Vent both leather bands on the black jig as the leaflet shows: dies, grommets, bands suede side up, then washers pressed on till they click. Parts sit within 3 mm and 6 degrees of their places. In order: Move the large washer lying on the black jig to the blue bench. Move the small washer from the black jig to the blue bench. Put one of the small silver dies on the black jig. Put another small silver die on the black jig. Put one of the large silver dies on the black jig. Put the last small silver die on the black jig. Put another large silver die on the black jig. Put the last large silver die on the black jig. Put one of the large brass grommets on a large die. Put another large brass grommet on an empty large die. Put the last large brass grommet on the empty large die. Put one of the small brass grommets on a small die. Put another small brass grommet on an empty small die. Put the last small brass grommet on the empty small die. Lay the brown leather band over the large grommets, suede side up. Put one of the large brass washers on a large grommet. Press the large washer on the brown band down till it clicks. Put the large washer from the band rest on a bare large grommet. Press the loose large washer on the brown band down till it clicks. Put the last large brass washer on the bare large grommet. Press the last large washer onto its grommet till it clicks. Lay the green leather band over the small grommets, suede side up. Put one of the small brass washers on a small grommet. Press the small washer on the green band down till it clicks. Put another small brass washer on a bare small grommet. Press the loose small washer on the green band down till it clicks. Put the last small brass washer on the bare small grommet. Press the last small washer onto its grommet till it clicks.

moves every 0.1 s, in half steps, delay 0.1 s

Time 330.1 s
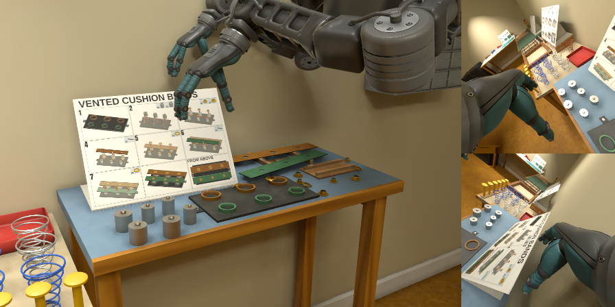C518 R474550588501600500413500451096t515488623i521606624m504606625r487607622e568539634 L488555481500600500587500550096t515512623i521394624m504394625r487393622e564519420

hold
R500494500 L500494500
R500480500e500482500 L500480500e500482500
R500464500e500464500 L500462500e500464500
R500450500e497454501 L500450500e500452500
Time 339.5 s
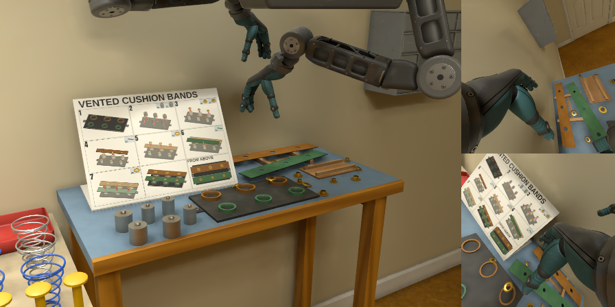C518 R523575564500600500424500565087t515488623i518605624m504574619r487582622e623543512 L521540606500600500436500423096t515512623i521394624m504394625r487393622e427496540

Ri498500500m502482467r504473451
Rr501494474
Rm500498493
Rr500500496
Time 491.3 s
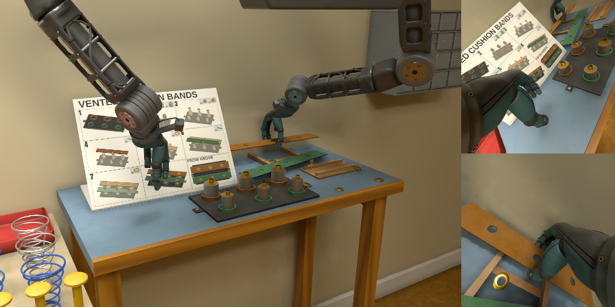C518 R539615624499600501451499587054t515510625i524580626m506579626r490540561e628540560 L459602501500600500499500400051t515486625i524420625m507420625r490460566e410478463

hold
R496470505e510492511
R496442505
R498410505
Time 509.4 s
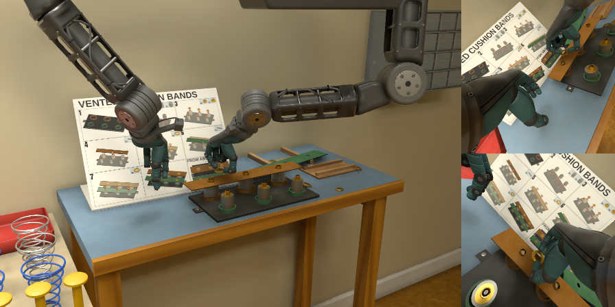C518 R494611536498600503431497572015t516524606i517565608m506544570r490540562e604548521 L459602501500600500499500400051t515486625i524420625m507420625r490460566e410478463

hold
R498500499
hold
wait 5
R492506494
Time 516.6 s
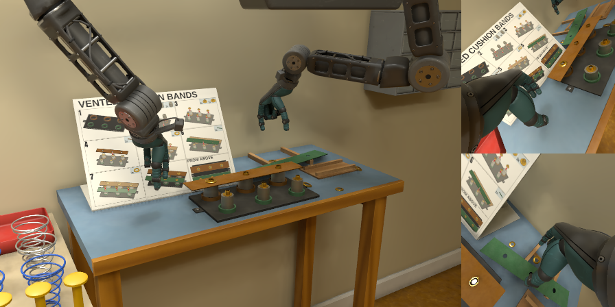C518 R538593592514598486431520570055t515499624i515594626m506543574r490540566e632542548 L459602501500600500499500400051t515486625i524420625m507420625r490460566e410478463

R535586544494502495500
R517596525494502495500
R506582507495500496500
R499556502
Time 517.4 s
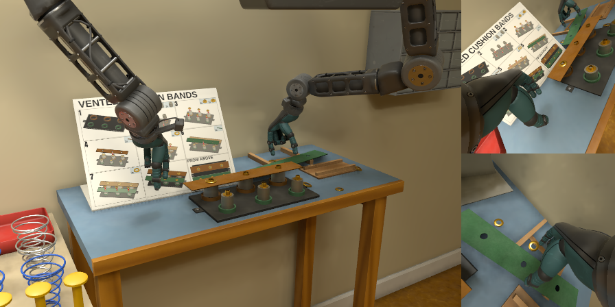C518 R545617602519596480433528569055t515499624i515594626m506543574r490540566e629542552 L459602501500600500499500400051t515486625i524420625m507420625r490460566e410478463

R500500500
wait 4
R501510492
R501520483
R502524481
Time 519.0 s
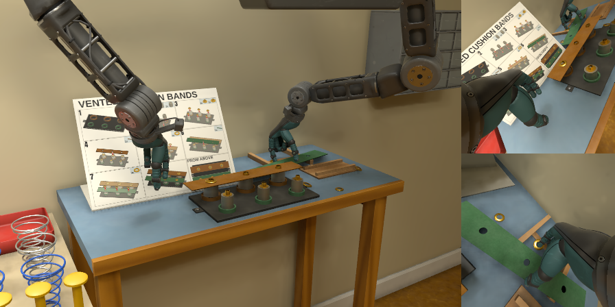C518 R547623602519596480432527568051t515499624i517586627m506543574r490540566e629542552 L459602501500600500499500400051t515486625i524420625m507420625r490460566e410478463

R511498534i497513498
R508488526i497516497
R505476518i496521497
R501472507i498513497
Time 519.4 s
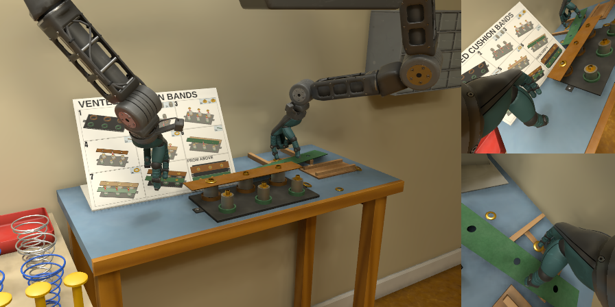C518 R549621607519596480432527569055t515499624i515594625m506543574r490540566e629542554 L459602501500600500499500400051t515486625i524420625m507420625r490460566e410479463

R500476500i500498501
R500484500i501494502
hold
Ri501497500
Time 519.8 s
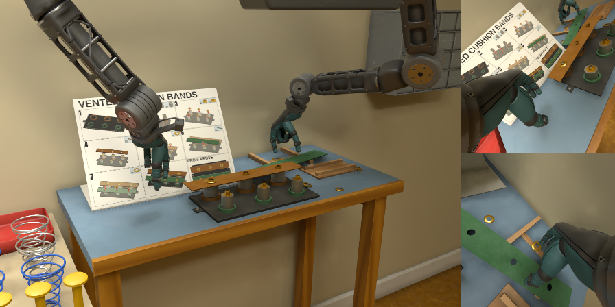C518 R548617608519596480433527569056t515499624i514596625m506543574r490540566e630541555 L459602502500600500499500400051t515486625i524420625m507420625r490460566e410478463

hold
hold
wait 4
R498502504504514502500t501507498i500490492
R498504505510528502500t501511491i501486485
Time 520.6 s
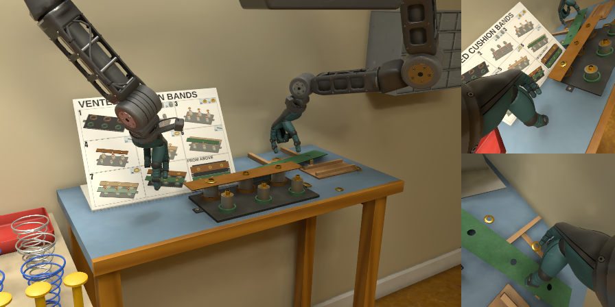C518 R548617608519596480433527569054t515499624i515593625m506543574r490540566e630541554 L459602501500600500499500400051t515486625i524420625m507420625r490460566e410478463

R494506504512536503500t500513484i501487484
R493506506512536503500t500510485i501491490
R494506508512536503500t500508491i500497497
R496506509512536503500t500504497i500497500e476512470
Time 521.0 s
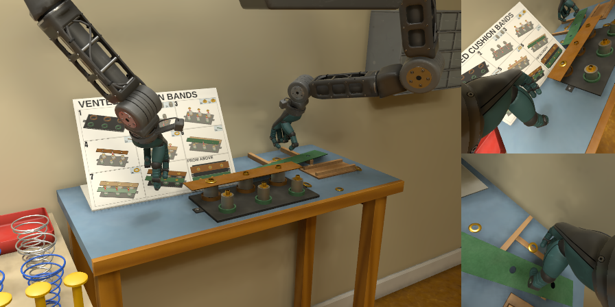C518 R547618609513598483450521584031t516514610i516577608m506543574r490540566e627544548 L459602501500600500499500400051t515486625i524420625m507420625r490460566e410478463

R495508506512536503500t500503499e474510471
R494506508512536503500i500496499m500500499
R493506506512536503500i500500499m500501500
R495508506512534503500t501501500i500501500m500501500
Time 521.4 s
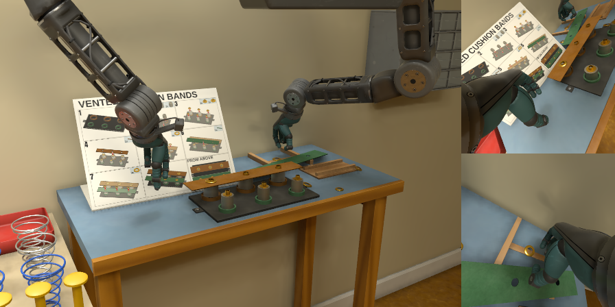C518 R546619611507599488473513595024t516519607i516573608m506543574r490540566e622546542 L459602501500600500499500400051t515486625i524420625m507420625r490460566e410478463

R495506506512534503500m500500501
R495508506513536501500e471506487
R495506506513536501500e477504503
R496506509512536503500m500500499e482502511
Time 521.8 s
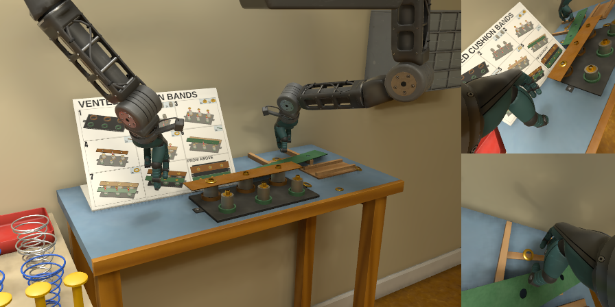C518 R545621612503600495498506600024t517520607i516574608m506544575r490540566e615548536 L459602501500600500499500400051t515486625i524420625m507420625r490460566e410478463

R497506507512536503500e481502513
R496506505510532502500e482502516
R497504503508520501500e492500518
R499502502
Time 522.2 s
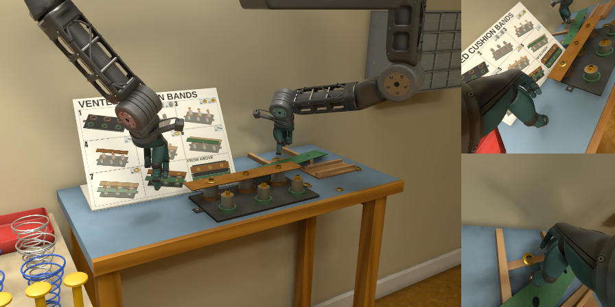C518 R544622614501600502523498597024t517520607i516574608m506544574r490540566e611548539 L459602501500600500499500400051t515486625i524420625m507420625r490460566e410479463

R502502501500502500500e508498517
Re509498519
hold
Re509496515
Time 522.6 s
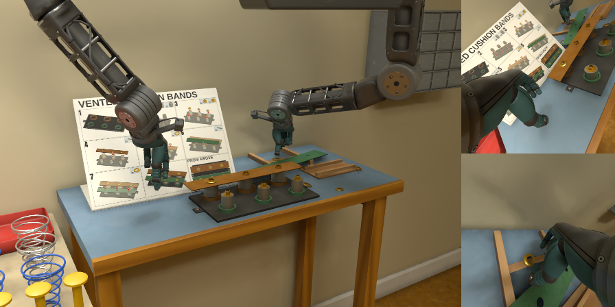C518 R544623614501600504527496596024t517520607i516574608m506544574r490540566e612548542 L459602501500600500499500400051t515486625i524420625m507420625r490460566e410478463

hold
hold
hold
hold
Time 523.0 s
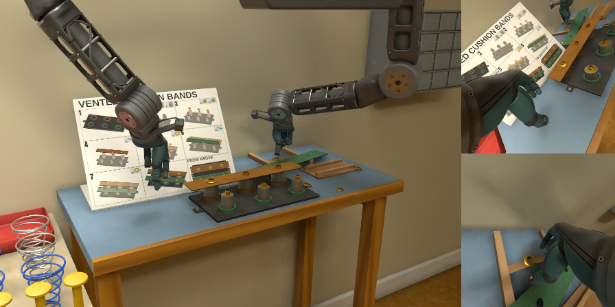C518 R544623614501600504527496596024t517520607i516574608m506544574r490540566e613547544 L459602502500600500499500400051t515486625i524420625m507420625r490460566e410478463

hold
R497514501
R493526501
R491530500
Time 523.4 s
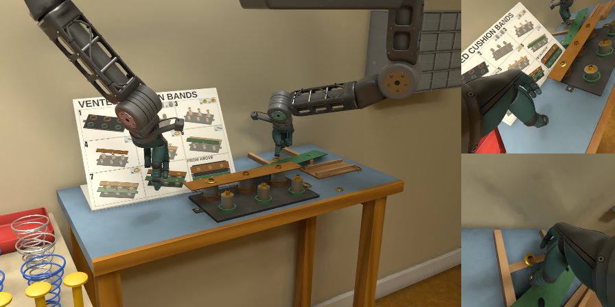C518 R544625614501600503527497596024t517520607i516574608m506544574r490540566e611547545 L459602501500600500499500400051t515486625i524420625m507420625r490460566e410478463

R493526501
R497522501
R500516500
R500510500
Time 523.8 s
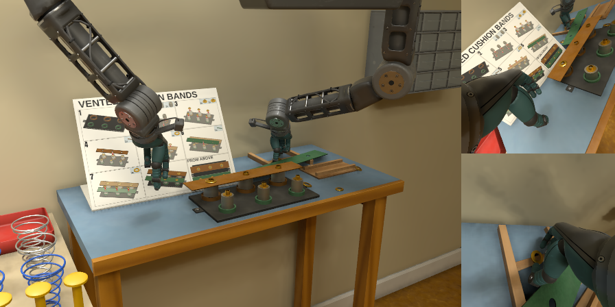C518 R543630614501600503527497596024t517520607i516574608m506544574r490540566e609548545 L459602501500600500499500400051t515486625i524420625m507420625r490460566e410478463

hold
hold
Rt501503501i501495500
hold
Ri501495500
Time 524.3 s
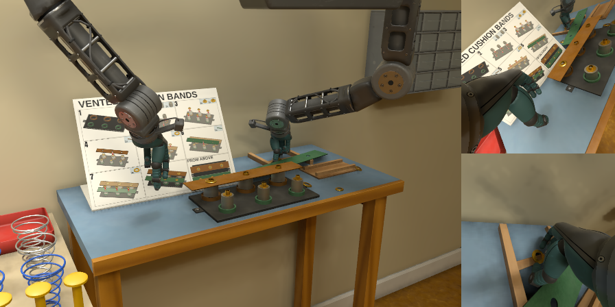C518 R542630614501600503527497596022t516521606i517571608m506544574r490540566e608548545 L459602501500600500499500400051t515486625i524420625m507420625r490460566e410478463

Rt501504500i500495500
Ri500495500
Rt501503501i500495500
Rt501503501i501495500
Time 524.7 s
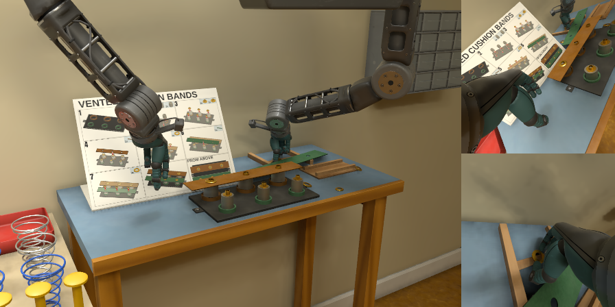C518 R542630614501600503527497596016t517524605i517565608m506544574r490540566e608548545 L459602501500600500499500400051t515486625i524420625m507420625r490460566e410478463

Rt500500501i500499499
Ri500499499m500500499r500500498
Rm500500498
Rm500500497r500500498
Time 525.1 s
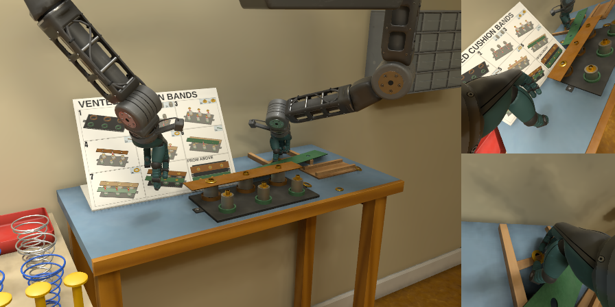C518 R542630614501600503527497596015t516524606i517565608m506544572r490540564e608548545 L459602501500600500499500400051t515486625i524420625m507420625r490460566e410478463

Rt500501500i500498499r500500498
R502500501
R503486499
R501466498
R498438490500496500500
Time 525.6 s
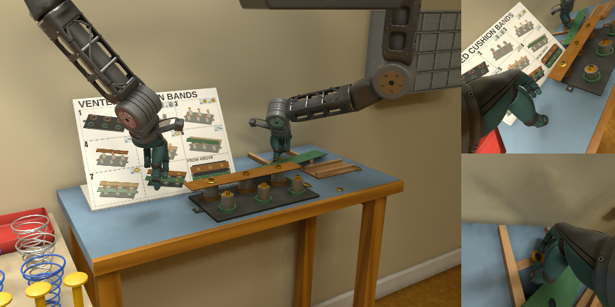C518 R543628614501600503527497596015t517524606i517565608m506544571r490540563e609548545 L459602502500600500499500400051t515486625i524420625m507420625r490460566e410478463

R492420479500492500500e533498491
R485420456500490500500e530498483
R475434429500490500500e520500470
R466460406500490500500e507502459
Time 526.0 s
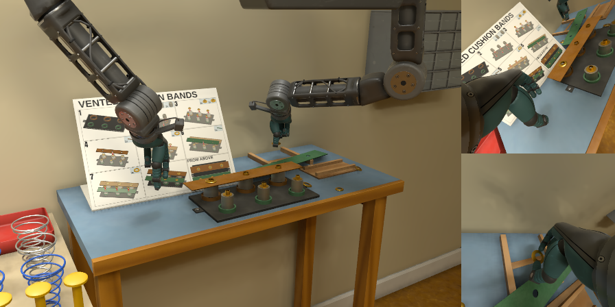C518 R540613608500600504522496598015t517524606i517565608m506544571r490540562e615547542 L459602502500600500499500400051t515486625i524420625m507420625r490460566e410478463

R463484398500490500500e498502455
R460496394498490499500e494502455
R461500392500490500500e491502456
R463502393500490500500e488500457
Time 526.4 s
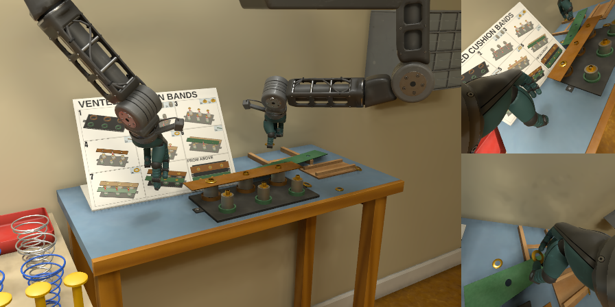C518 R533609587500600503515497599015t517524606i517565608m506544571r490540562e616548533 L459602501500600500499500400051t515486625i524420625m507420625r490460566e410478463

R463502393500490500500e487498457
R462500395500490500500e484498458
R462502395500490500500e481498459
R462506395498490499500e478498461
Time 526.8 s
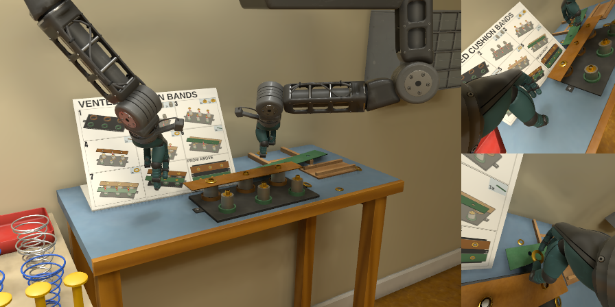C518 R525609565500600504508496600015t517524606i517565608m506544571r490540562e614547524 L459602501500600500499500400051t515486625i524420625m507420625r490460566e410478463

R463510402498492499500e476496465
R474516427499494502500
R485518456499494502500
R494514480
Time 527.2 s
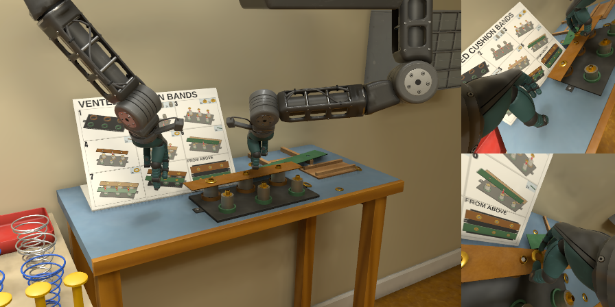C518 R519611547500600503502497600015t517524606i517565608m506544571r490540562e609547517 L459602501500600500499500400051t515486625i524420625m507420625r490460566e410478463

R496506494
R498502499
hold
hold
R500500500
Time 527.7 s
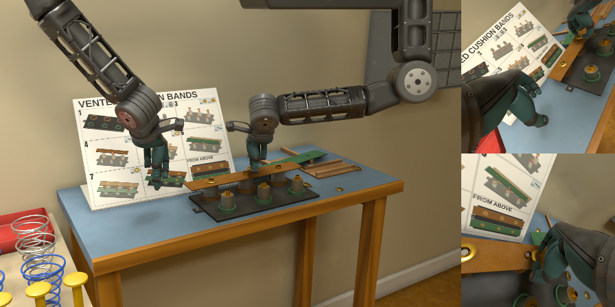C518 R518613545500600503501497600015t517524606i517565608m506544571r490540562e608547517 L459602501500600500499500400051t515486625i524420625m507420625r490460566e410478463

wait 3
R491504500
R481508503
R475508502
R479508502
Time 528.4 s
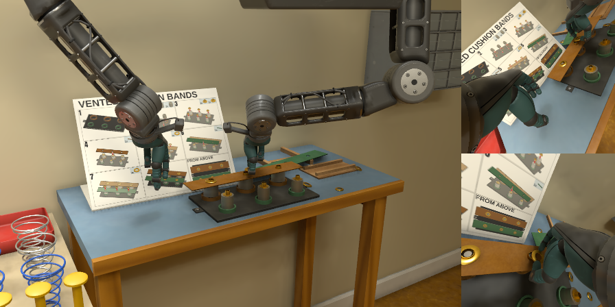C518 R516614546500600503501497600015t517524606i517565608m506544571r490540562e607547517 L459602501500600500499500400051t515486625i524420625m507420625r490460566e410478463

R488510501
R497512501
R500510500
R500510500
